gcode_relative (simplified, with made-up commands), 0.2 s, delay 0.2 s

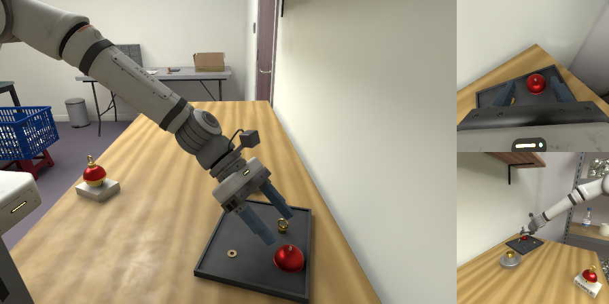R 833 14 947, 70 -33 -63, -43 -90 0, 69. Camera 803 -369 1272, -13 89 -43, 99 14 -1

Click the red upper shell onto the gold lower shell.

G91 G1 X0.7 Y-0.5 Z-0.7
